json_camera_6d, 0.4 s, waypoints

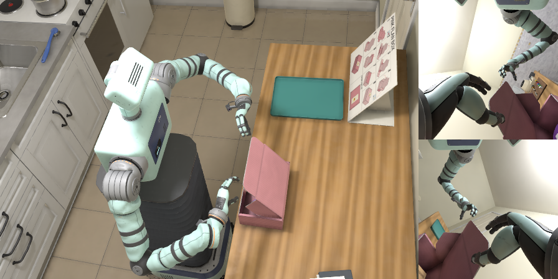R 90 171 1507, 63 -23 74, -6 -97 -25, 56, tips 12 5 105, 18 73 105, 3 73 105. L 140 -24 1638, 31 95 -5, 33 -6 94, 55, tips 12 -6 105, 18 -73 106, 3 -73 105. Base. Camera 2454, -13 -57 -81
{"right": {"position": [0.090, 0.171, 1.507], "rotation": [-0.775, -0.116, 0.621, -0.059, -0.965, -0.254], "gripper": 0.056, "thumb": [0.012, 0.005, 0.105], "index": [0.018, 0.073, 0.105], "middle": [0.003, 0.073, 0.105]}, "left": {"position": [0.140, -0.024, 1.638], "rotation": [-0.890, 0.312, 0.333, 0.330, -0.064, 0.942], "gripper": 0.055, "thumb": [0.012, -0.006, 0.105], "index": [0.018, -0.073, 0.106], "middle": [0.003, -0.073, 0.105]}, "base": [0.000, 0.000, 0.000]}

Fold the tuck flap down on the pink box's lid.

{"right": {"position": [0.131, 0.157, 1.515], "rotation": [-0.820, -0.167, 0.548, 0.012, -0.961, -0.275], "gripper": 0.056, "thumb": [0.012, 0.005, 0.105], "index": [0.018, 0.073, 0.105], "middle": [0.004, 0.073, 0.105]}, "left": {"position": [0.171, 0.002, 1.619], "rotation": [-0.931, 0.252, 0.263, 0.252, -0.074, 0.965], "gripper": 0.055, "thumb": [0.012, -0.005, 0.105], "index": [0.018, -0.073, 0.106], "middle": [0.003, -0.073, 0.105]}, "base": [0.000, 0.000, 0.000]}
